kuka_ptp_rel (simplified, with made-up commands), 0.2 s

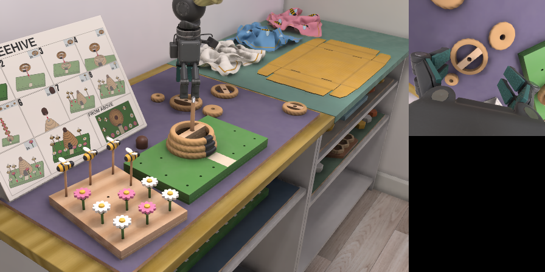R joints 134 25 2 84 -24 -51 -29, 823 -465 830, -1 1 -100, -47 88 1, 105. Torso joints 495. Camera 350 752 1414, 28 -83 -49, -94 -35 5

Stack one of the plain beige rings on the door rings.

PTP_REL {A1 -1.76, A2 0.16, A3 -0.37, A4 -1.22, A5 0.58, A6 1.00, A7 1.24}
